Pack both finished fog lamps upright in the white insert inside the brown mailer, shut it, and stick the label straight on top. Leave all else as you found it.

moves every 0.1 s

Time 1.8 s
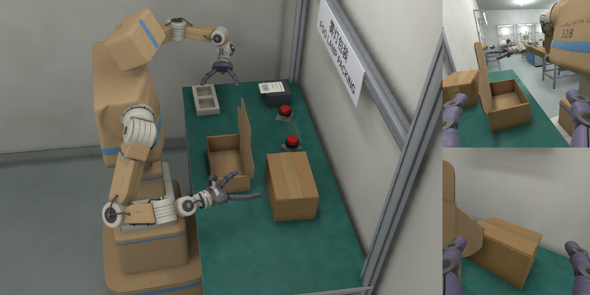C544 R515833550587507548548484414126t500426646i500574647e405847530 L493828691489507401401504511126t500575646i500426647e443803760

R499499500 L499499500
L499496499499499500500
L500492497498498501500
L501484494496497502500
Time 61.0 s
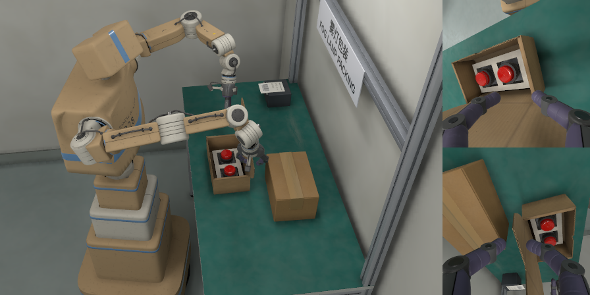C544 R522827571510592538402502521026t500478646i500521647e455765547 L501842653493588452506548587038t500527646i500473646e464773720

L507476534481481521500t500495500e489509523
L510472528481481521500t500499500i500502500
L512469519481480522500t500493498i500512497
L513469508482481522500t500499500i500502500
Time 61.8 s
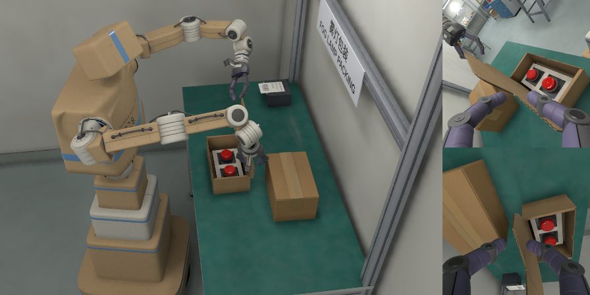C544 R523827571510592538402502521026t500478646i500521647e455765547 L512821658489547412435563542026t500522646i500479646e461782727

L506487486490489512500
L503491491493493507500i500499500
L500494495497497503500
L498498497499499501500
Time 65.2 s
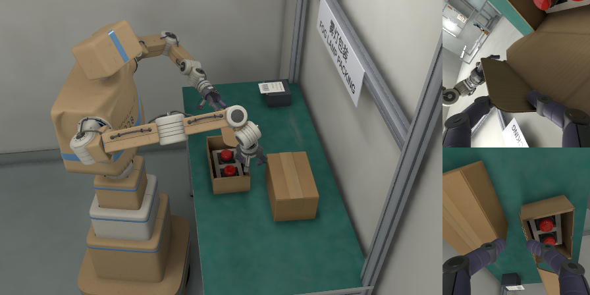C544 R522827570510592538402502521026t500478646i500521647e455764546 L498827640551508414568557546031t500523646i500475647e433815748

L497521498506500459500
L500520499506500460500i500506499e498526485
L502520499506500461500e502524483
L503515499504500469500e504519484
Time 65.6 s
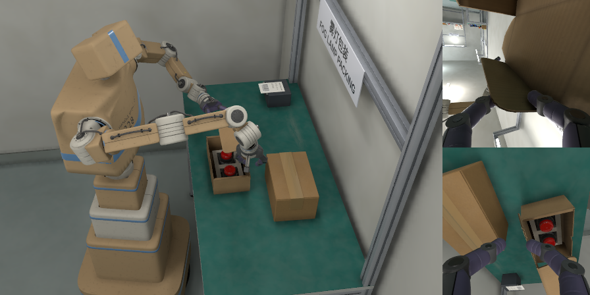C544 R522827570510592538402502521026t500478646i500521647e455765546 L498834640549486414587508549030t500523646i500477647e430826743

L502511499503500479500i500505499
L501503499501500495500
L499495499499500512500
L499487499496500528500
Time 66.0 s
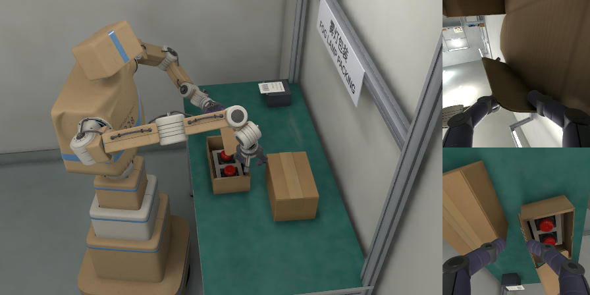C544 R522827570510592538402502521026t500478646i500521647e455764546 L499836640548482414587499549028t500523646i500479647e431828741

L500482499494500539500
L502479500494501545500i500502499
L504478500494501547500
L507480501494501548500i500501499
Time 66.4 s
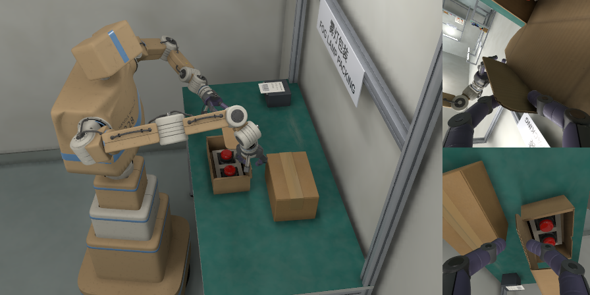C544 R522827570510592538402502521026t500478646i500521647e455764546 L500829640551506414571553546027t500523646i500480646e433817746

L508482501494500548500e523467501
L507485504494500545500i500499500
L504488507495500539500
L501492514497501529500i500498501
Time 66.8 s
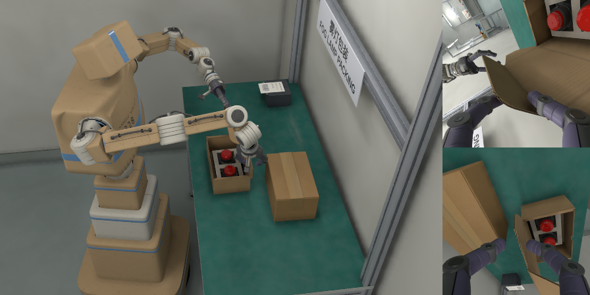C544 R522827570510592538402502521026t500478646i500521647e455764546 L503824642540529413525588540027t500523646i500480646e440806747

L499495521501503519500t500498500i500499501
L499497524507506506500t500496499i500504499
L500498522512510496500t500499500i500501500
L502498517518515490500
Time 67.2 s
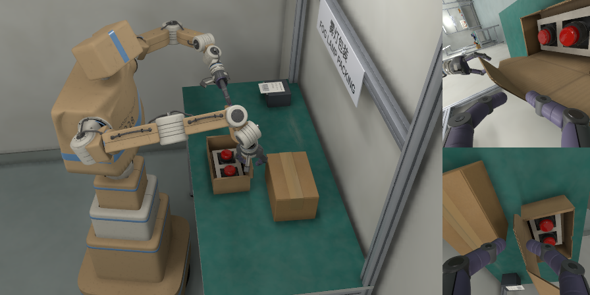C544 R522827570510592537402502521026t500478646i500521647e455764546 L503823652529541413517587546023t500521646i500481646e440799748

L503498513523519486500i500498501
L504498512526521485500
L504500512526520485500
L505501512526521484500
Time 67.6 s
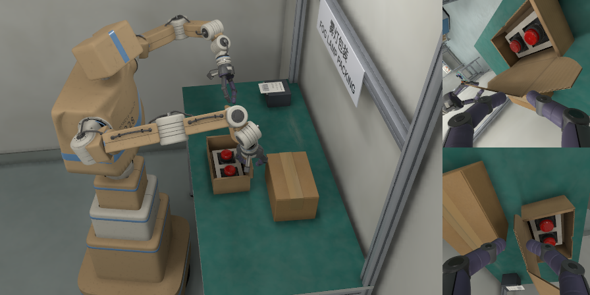C544 R522827570510592537402502521026t500478646i500521647e455764546 L505824658517563425548561562026t500522646i500479647e449789742

L504503511526521484500e521466477
L504504510527520485500e517460478
L503503510527520485500e513459477
L503502509524518486500e509463478
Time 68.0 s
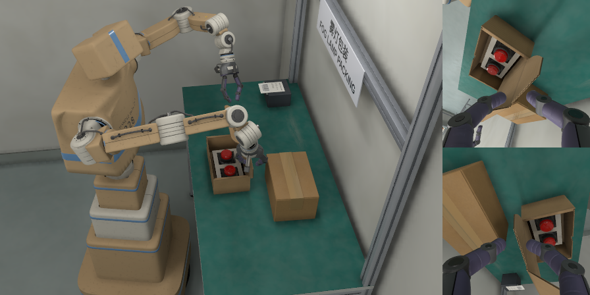C544 R522827570510592537402502521026t500478646i500521647e455764546 L507826663514584447577524559026t500522646i500479647e456774734

L503500508521516487500e505467481
L501500506516512491500e504478485
L500500504510508494500e504488488
L499499501505504497500
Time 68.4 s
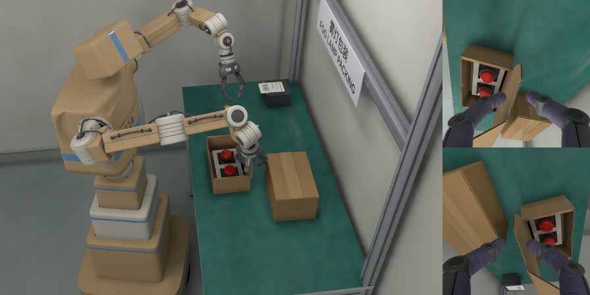C544 R522827570510592538402502521026t500478646i500521647e455764546 L509827667519592464589500546026t500522646i500479647e456764729

L499498499502501499500
L498498499
hold
L498499499
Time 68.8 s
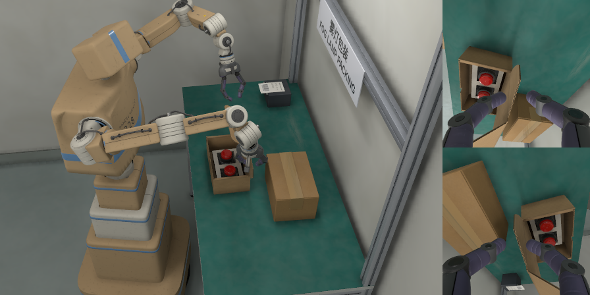C544 R522827570510592538402502521026t500478646i500521647e455764546 L509827667519592466589498545026t500522646i500479647e457764728

R497503501 L499502498
R497507503 L501507496
R497515507 L502514494
R498521509 L504521492
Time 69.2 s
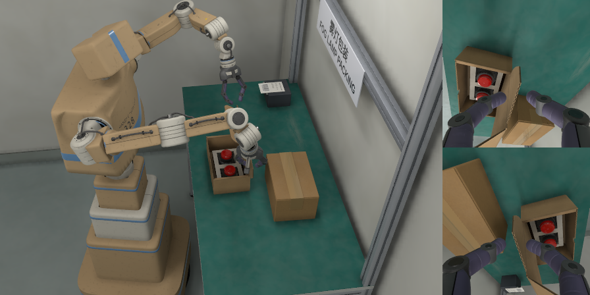C544 R522832573510592537402502521026t500478646i500521647e456766546 L510832665519592466589498545026t500522646i500479647e458766727

R499523510 L504523490
R499523510t500503500i500497500 L504523490t500496500i500504500
R498518507t500504500i500495500 L502517493t500495500i500505500
R498511504t500504500i500495500 L501510495t500495500i500505500
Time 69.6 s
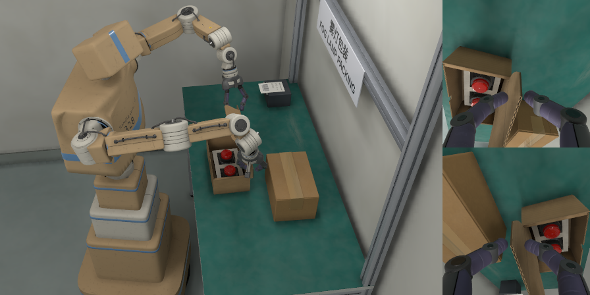C544 R523840576510592538402502521020t500481646i500518647e457772547 L512841662519592466589499545019t500518646i500482647e461770725

R497505502i500498500 Lt500498499i500504499
Rt500504499i500494498 L499500498t500493497i500511496
Rt500502500i500498500 Lt500498500i500503499
Rt500502500i500495499 Lt500495499i500507498
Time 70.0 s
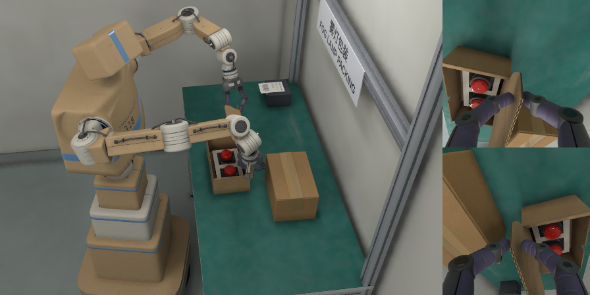C544 R523841577510592538402502521012t500485645i500514646e457773547 L512841661519592466589498545007t500513644i500490645e461771724

Ri500500501 Lt500499502i500500502
Rt500504501i500496501 Lt500498501i500501502
Lt500498501i500501502
Rt500505500i500495500 Lt500496500i500504500
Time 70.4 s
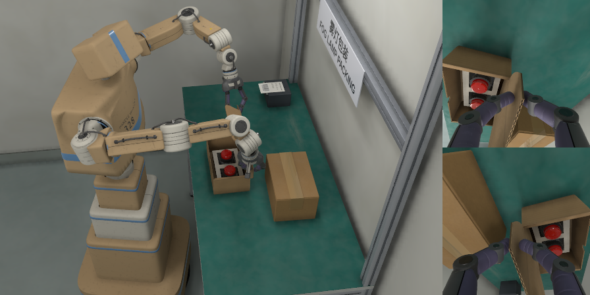C544 R523841577510592538402502521006t500488646i500510647e457773547 L512841661519592466589498545003t500510646i500491647e461771724

Rt500506500i500494500 Lt500495500i500505500
Rt500506500i500494500 Lt500498499i500504498
Rt500503499i500495498 Lt500493496i500512494
Rt500508495i500486492 Lt500487493i500521489
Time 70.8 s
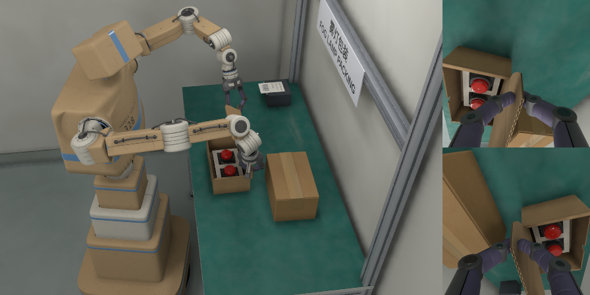C544 R523841577510592538402502521000t500491647i500508647e457773547 L512841661519592466589498545000t500509646i500493646e461771724

Rt500514492i500478487 Lt500485492i500523487
Rt500516491i500477486 Li500522488
Rt500516492i500477488
Lt500485493
hold
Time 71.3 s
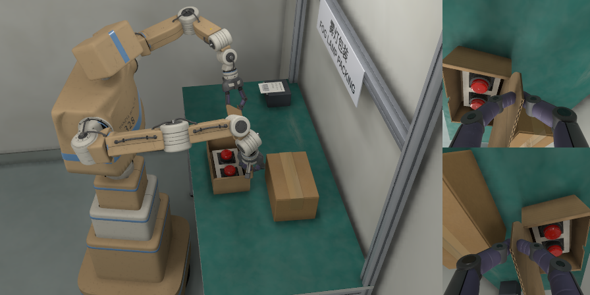C544 R523841577510592538402502521000t500492646i500507646e457773547 L512842661519592466589498545000t500508645i500493646e461771724

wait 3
L499497501
L500497501
hold
R497498499500500500500
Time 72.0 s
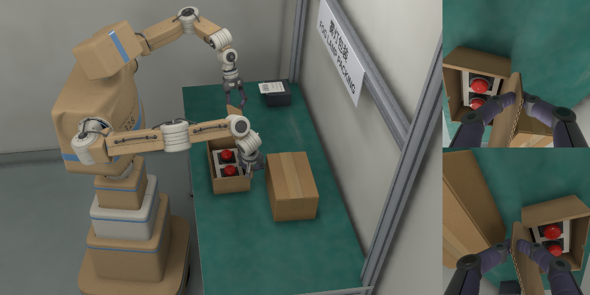C544 R523841577510592538402502521000t500492646i500507646e457773547 L512841662519592466589498545000t500508645i500493646e461771724

hold
R496498499
R494499499501502500500 L496498500500499500500
R492499498501504500500 L494498499500497500500
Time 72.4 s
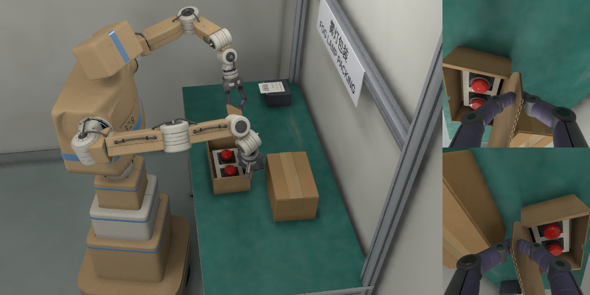C544 R523841577510592538403502523000t500492646i500507646e457773547 L512841662519592466589499546000t500508645i500493646e461771725

R487500498500507500500 L489498497500493500500
R482500499500510501500 L485499496500489500500
R480500500500513501500e494502461 L483499494500487500500
R480500501500514500500e493504465 L483499492500486500500
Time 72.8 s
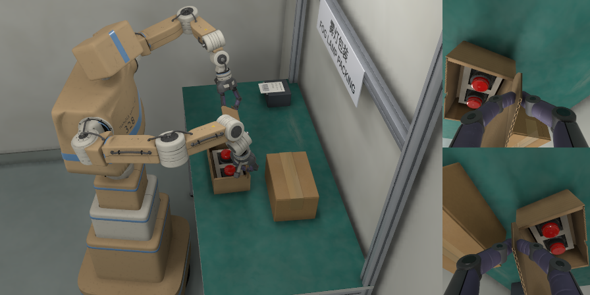C544 R518842577515592536407501536000t500492646i500506646e455773533 L507842661524592469582498558000t500508645i500493646e460772726

R481500503501515501500 L484500490499485500500
R482501505502516502500 L485501488498484501500
R483501508503517502500 L486501487497482501500
R484500509503518502500 L488500487497482501500
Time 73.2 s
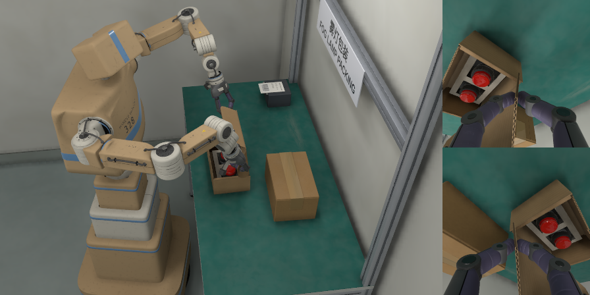C544 R511842579523592533419499559000t500492646i500506646e452776523 L501842657531591474563501577000t500508645i500494646e461772725

R485500510504518503500 L489501486496482501500
R486501511505518503500 L490501485495483501500
R487501512507516503500 L491501484493484501500e505499490
R488501512509515503500 L492501484490485501500
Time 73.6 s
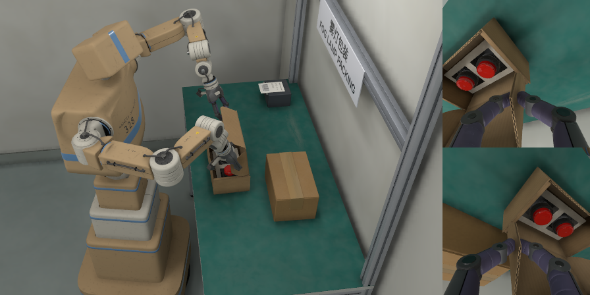C544 R506843583528590534437491577000t500492645i500506646e452779520 L498843651536590474542509590000t500508645i500494646e463771720

R490501512511513503500 L493501485489486501500
R492501513512512503500 L495501486488488500500
R492503509513509503500 L495504488487491499500
R492505506514505502500 L493506492486495497500
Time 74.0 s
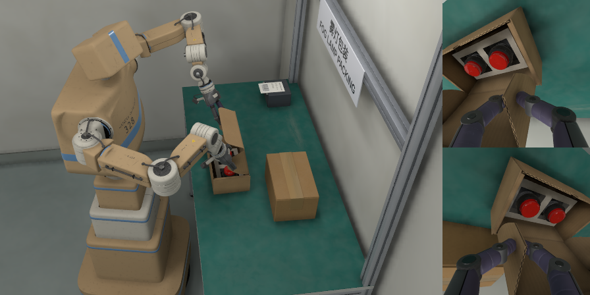C544 R503845588531584544450474583000t500493645i500507647e450785515 L496844646541584465527525593000t500507645i500493647e464775721

R491507501516502501500 L491508495484499496500
R491508498517499500500 L490510498483502496500
R492509497516497499500t500514493i500476485 L490510500485504496500
R492509496514495499500 L489511500487505496500
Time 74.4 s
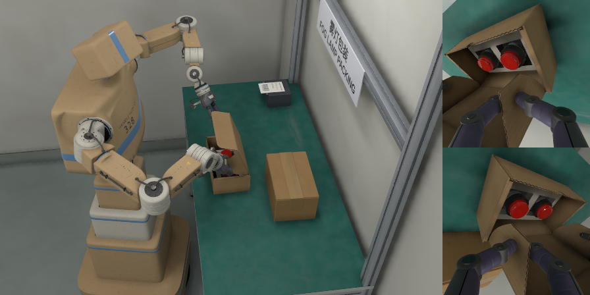C544 R500848588531572562449457575000t500494645i500508648e442796505 L494848645545572448530543585000t500506644i500491647e457787734

R492509497508494498500 L490511500493506496500t500488494i500524486
R493510498504493497500t500512495 L491512500498508496500
R493509498501493497500 L492511499500509496500
R494510498499492497500 L492512499501509497500t500490495i500526485
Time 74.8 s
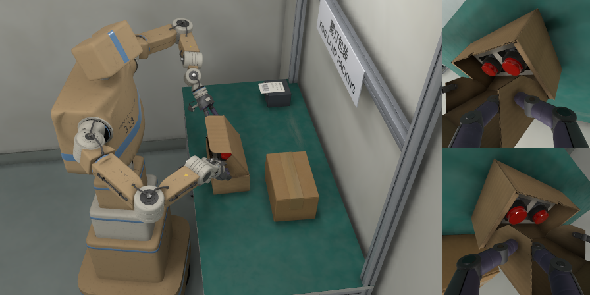C544 R498852587528568568442456569000t500494644i500509648e438801501 L491851646545568442539543581000t500506644i500490648e451794740

R495508499499493497500 L494510499502507498500
R496505500499495498500 L495507499501505499500
Rt500511495i500472483 L497505498500504500500
R497501501 L497503498
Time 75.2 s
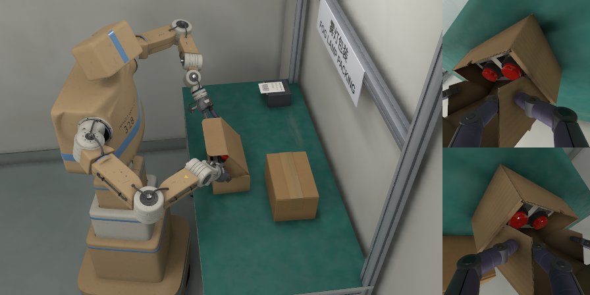C544 R497854586527568568437459566000t500494644i500510648e438802501 L490854646544568441544541580000t500506643i500490648e450796741

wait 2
Rt500509496i500475486 Lt500490497i500527484
Rt500504498i500489495
Rt500499500i500501500
Rt500497500i500503500
Rt500496500i500505499
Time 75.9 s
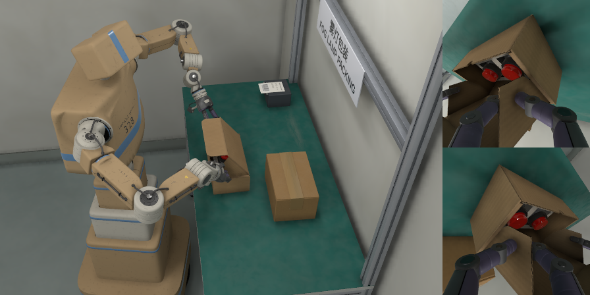C544 R497855587526568568436459565003t500492644i500512648e438802501 L490854646544568441544541580000t500506644i500490648e450796741

Rt500490501i500509499
Rt500488502i500506499
Rt500491501i500503499 Lt500491497i500528483
Rt500499501
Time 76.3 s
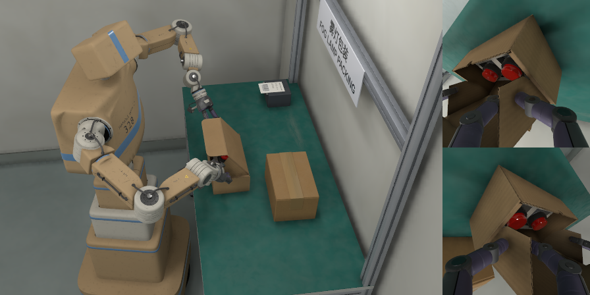C544 R497855587526568569436459565020t500482646i500518647e438802502 L490854646544568441544541580000t500506644i500490648e450796741

hold
Ri500499500
hold
hold
R496499498
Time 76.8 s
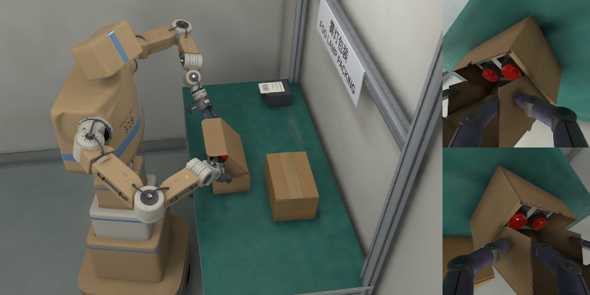C544 R497855587526568569436459565018t500482646i500517647e438802502 L490854646544568441544541580000t500506644i500490648e450796741

R491500497
R484500492 Lt500492497i500529482
R480498487499501501500t500504500i500496500
R482490478497502504500t500505500i500495500
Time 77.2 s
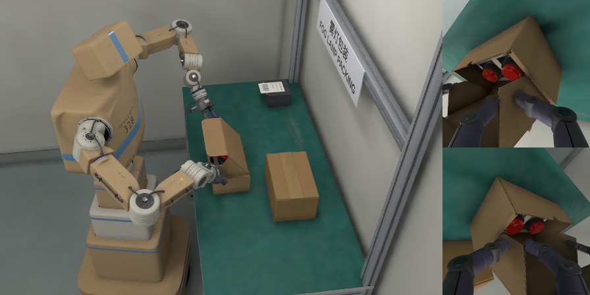C544 R491855584526569568437459566017t500483646i500517647e434802498 L490854646544568441544541580000t500506644i500490648e450796741

R489480470496502506500t500505500i500499500
R500472468494502508500t500502499i500497499e500472495
R509466471493503510500t500506497i500490496e512467505
R518464487492504510500t500501499i500498499e523465519
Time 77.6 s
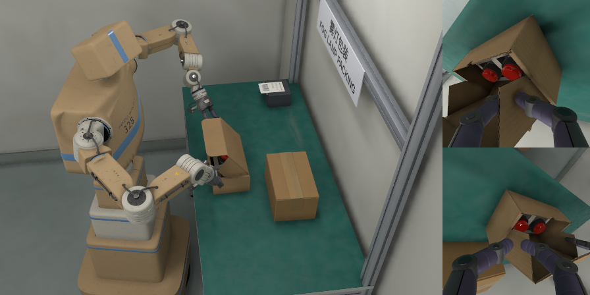C544 R490845572521576562444458571006t500489645i500511646e433792495 L490854646544568441544541580000t500507644i500490648e450796741

R524464506492504510500t500506498i500492497
R527466524492504509500t500510496i500487494
R527470534492504508500t500513494i500482491e536459558 Lt500492498i500530481
R524477540492504508500t500497503i500504503e529457564
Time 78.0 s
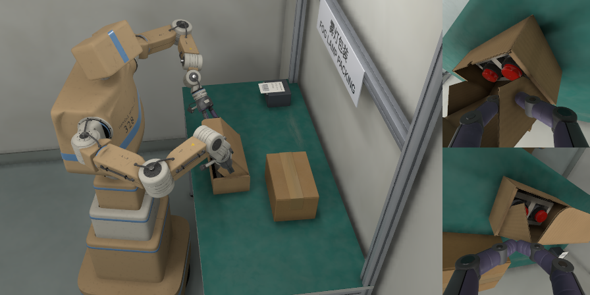C544 R501832578513584552454458578000t500494643i500506643e447777512 L490854646544568441544541580000t500506644i500490648e450796741

R520483544492505508500t500496502i500503502e524463573
R512496547492506507500t500496502i500504503e517476574
R505506548492506507500e511488575
R499512545492505506500i500501501
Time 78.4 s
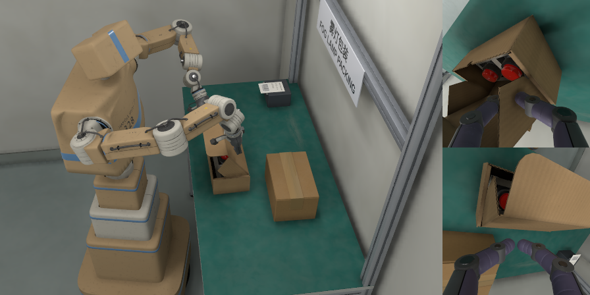C544 R507830598505591541465463586003t500490646i500510647e455765542 L490854646544568441544541580000t500507644i500490648e450796741

R494515540493505505500 Lt500494498i500526484
R491514528496504504500 Lt500497499i500512494
R489511513498502502500 Lt500501500i500499500
R490507502 Lt500503500i500497500
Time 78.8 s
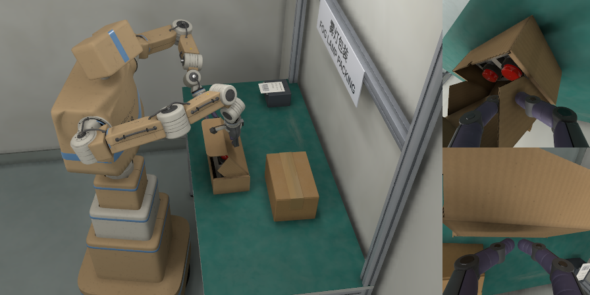C544 R506835610502594535471467590004t500490646i500510647e456768558 L490854646543568441544541580000t500507644i500490648e450796741

R492504499 Lt500505501i500496500
Lt500510501i500492499
R496500500 Lt500511502i500494499
Rt500501500 L494500500t500511501i500497499
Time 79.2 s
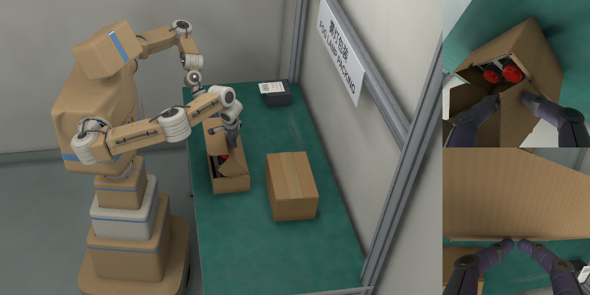C544 R504837610502594534471468590004t500489646i500510647e456768556 L490855646542568440545541579018t500517645i500483647e450796741

L487501500t500504501
L480499504500501501500t500498500
L476495509500502503500t500497500i500504500
Rt500501500 L479485520501504507500t500495500i500506500
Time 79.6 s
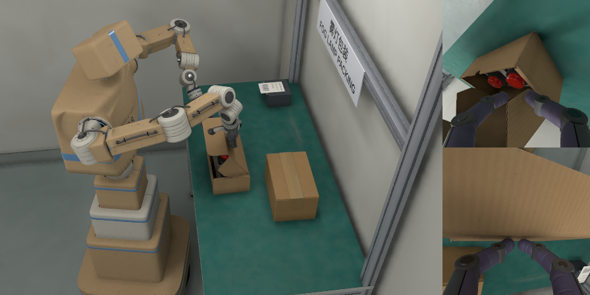C544 R504837610502594534471468590004t500490646i500510647e456768556 L483855648540569440546542578020t500519646i500483647e446796744

L485474530503505511500t500496500i500500499
L491465527506504512500t500496500
Re500501503 L494458516508502512500t500495500i500497500e505463496
L498456495510498509500
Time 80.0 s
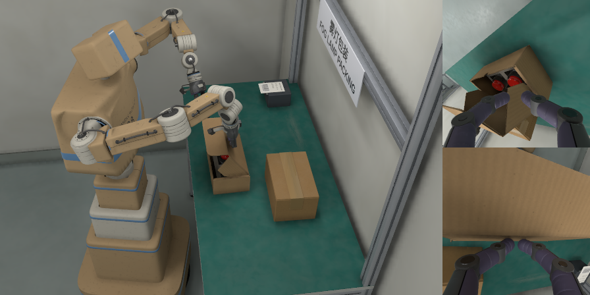C544 R504837610502594534471468590003t500490646i500510647e456768556 L478842658526578443543544579014t500514646i500483646e442784749

L500456475512495506500t500499500i500501500
L500459461512493502500t500495498i500510497
R497499498 L500464454511491498500t500498500i500505500
L501478450509489494500i500503501e525447422
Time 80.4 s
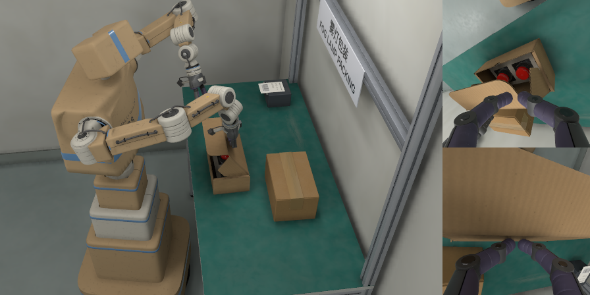C544 R504837610502594534471467590002t500491646i500510647e456768556 L478826645527587458533532589004t500509645i500489645e458764726

L502490446509488492500i500502501e513446412
L503500446507487490500t500495498i500507497e504459407
L502505447505487489500t500500501i500502500e494471407
L502505458503490490500t500501501e489483426
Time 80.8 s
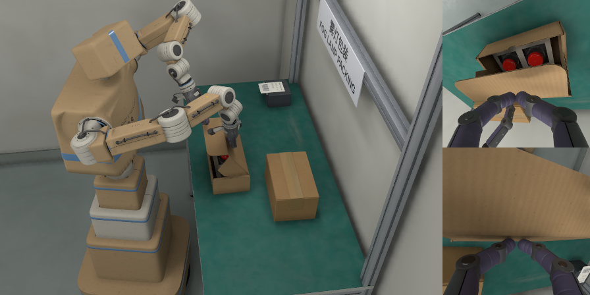C544 R504837610502594534471467590002t500491646i500510647e456768556 L480825626542586472522520596000t500507645i500492645e459745688

Rt500499500 L501503472502494493500e491494453
L500501487501497496500t500501500
L499500496
hold
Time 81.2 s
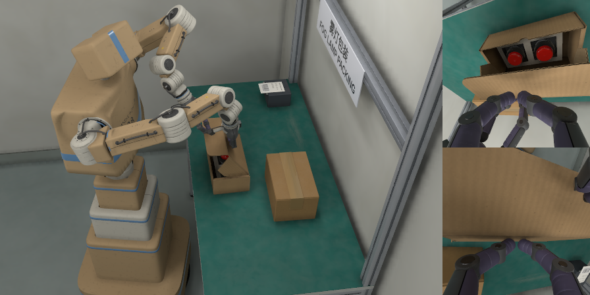C544 R504837610502594535471467590002t500491646i500510647e456768556 L481827616552583479515515598003t500510646i500490647e456743675

hold
Rt500499500
hold
Rt500498501 L499499501
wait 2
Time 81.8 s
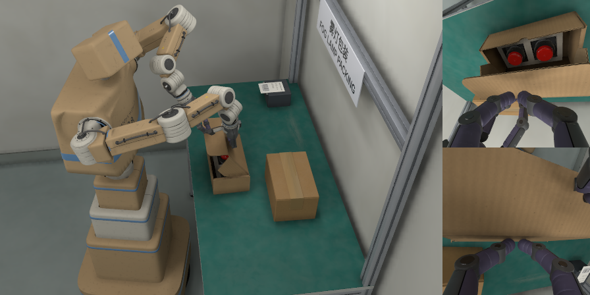C544 R504837610502594535471467590003t500490646i500510647e456768556 L481827616552583479515516598003t500510646i500490647e456743675

hold
L498502500
L498506499
L497512499
Rt500498501 L497516500
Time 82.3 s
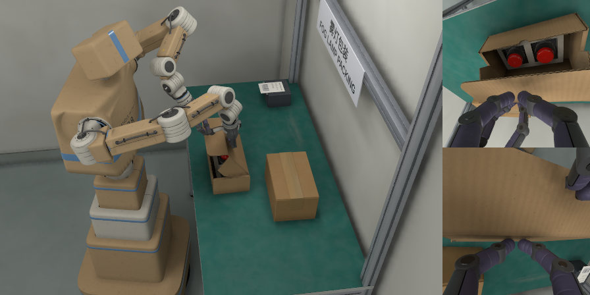C544 R504837610502594535471467590003t500490646i500510647e456768556 L480830616552583479515516598003t500510646i500490647e457745674

R497499499 L498517500
R496499499 L499516500
L500516500
R496498500 L502514500
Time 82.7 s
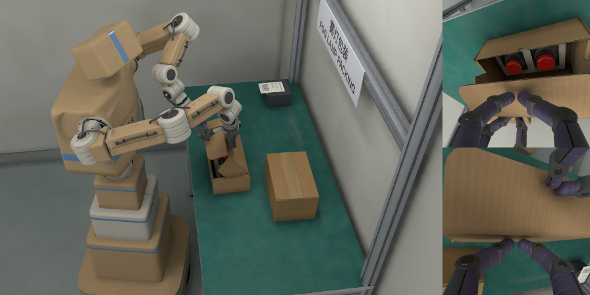C544 R503837610502594534471467590004t500489646i500510647e456768555 L481837616552583479515516598003t500510646i500490647e459750671

R497498500 L504513501t500501500
L505512502
L507512502
Rt500500499 L507511501
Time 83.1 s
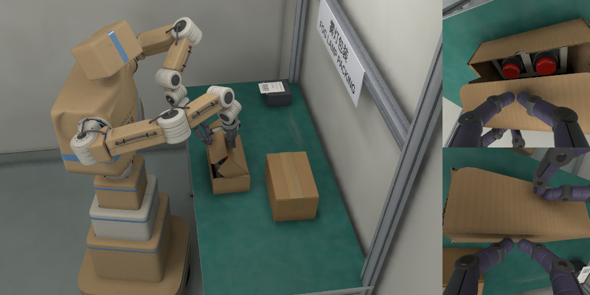C544 R503837610502594534471467590005t500489647i500510647e456768555 L483842616552583479515516598002t500509645i500490647e462754671

R498499500t500501500 L508508501t500502501
R497500500t500501500e499497499 L507508502
R493502500t500501500 L503510501t500503502
R489504500 L499512500
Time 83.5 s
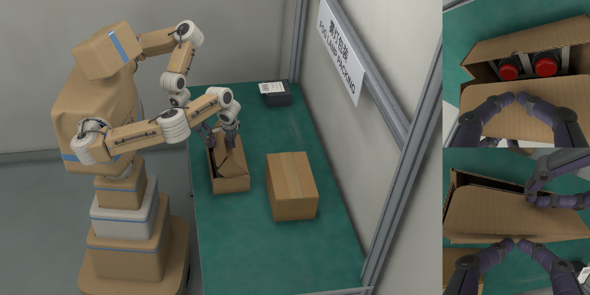C544 R502838610502594534471468590004t500489647i500510647e456767553 L486847616552583479515516598001t500508645i500490647e464758672

R487506500 L496514500t500504502
R485508501 L494516500t500504502e502510492
R485510501 L494517500t500504502
R486511500 L495517500t500505502
